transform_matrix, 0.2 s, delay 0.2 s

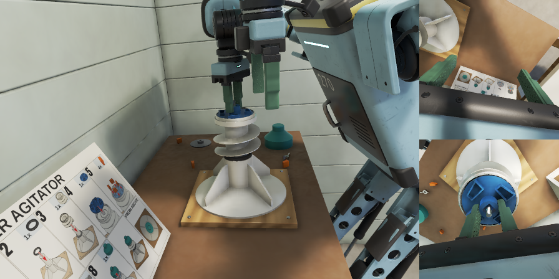R 372 -21 285, 0 1 -100, 64 77 0, 31. L 341 265 380, 0 0 -100, 0 100 0, 110. Base. Camera 442 800 507, 1 -93 -36, -100 3 -9
right matrix: -0.767 0.641 -0.005 0.372 0.641 0.767 0.008 -0.021 0.009 0.003 -1.000 0.285; gripper: 0.031
left matrix: -1.000 0.000 0.001 0.341 0.000 1.000 -0.002 0.265 -0.001 -0.002 -1.000 0.380; gripper: 0.110
base: 0.000 0.000 0.000

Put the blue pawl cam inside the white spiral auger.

right matrix: -0.767 0.642 -0.005 0.371 0.641 0.767 0.009 -0.021 0.009 0.004 -1.000 0.276; gripper: 0.000
left matrix: -1.000 0.000 0.001 0.342 0.000 1.000 -0.002 0.265 -0.001 -0.002 -1.000 0.380
